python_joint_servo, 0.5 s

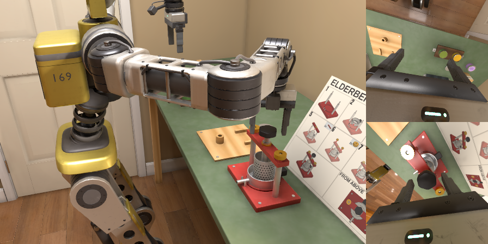R joints 95 57 -95 108 92 -88 165, 426 -253 984, 0 0 -100, 91 -41 0, 70. L joints -20 122 36 129 121 -80 52, 315 253 1095, 0 0 -100, 0 100 0, 110. Torso joints 436. Base. Camera 6 -936 1417, 24 85 -46, 96 -28 -3
right.servo_j([1.657, 1.001, -1.666, 1.882, 1.609, -1.537, 2.875])
right.gripper.move(0.070)
left.servo_j([-0.355, 2.137, 0.627, 2.247, 2.111, -1.398, 0.905])
left.gripper.move(0.110)
torso.move(0.436)
base.move(0.000, 0.000, 0.000)

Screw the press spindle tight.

right.servo_j([1.783, 1.056, -1.569, 1.785, 1.714, -1.731, 2.737])
